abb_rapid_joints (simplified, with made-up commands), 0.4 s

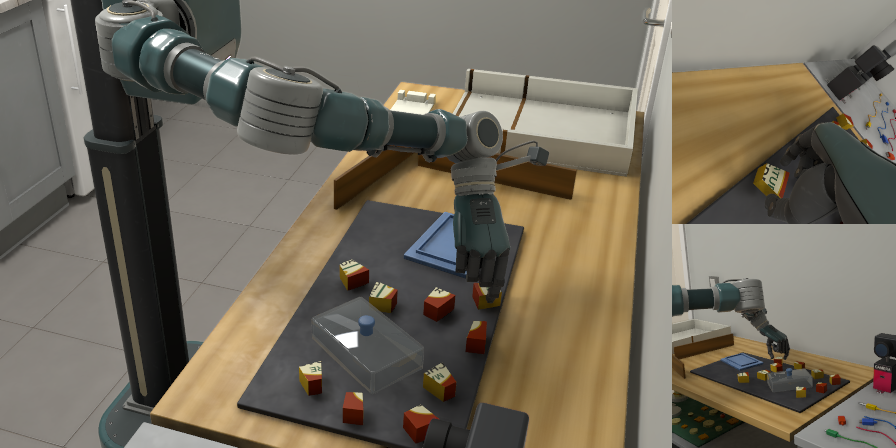R joints 89 29 -109 78 -120 88 -60, 641 -188 45, 0 1 -100, 42 -91 -1, 23, tips 15 21 124, 15 74 125, 6 43 75, -10 40 66, -21 39 59. Torso joints 660. Base. Camera 756 -1197 758, -28 80 -52, 94 33 0
MoveAbsJ [89.5,29.0,-108.8,78.4,-119.7,88.5,-59.9], v10, fine, tool0;
g_MoveTo 22.6;
Set_thumb [15.2,21.1,124.3];
Set_index [15.2,74.0,125.2];
Set_middle [6.2,43.5,74.5];
Set_ring [-9.9,40.0,66.4];
Set_little [-21.1,38.8,59.2];
Set_torso [660.2];
Set_base [0.0,0.0,0.0];

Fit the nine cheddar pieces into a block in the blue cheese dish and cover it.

MoveAbsJ [88.4,28.7,-109.2,77.7,-120.3,87.5,-59.4], v30, fine, tool0;
g_MoveTo 14.9;
Set_thumb [15.3,26.8,124.3];
Set_index [15.3,68.1,125.2];
Set_middle [6.0,43.6,74.9];
Set_ring [-9.9,40.1,66.6];
Set_little [-20.8,38.9,59.2];
Set_base [0.0,-0.2,0.0];
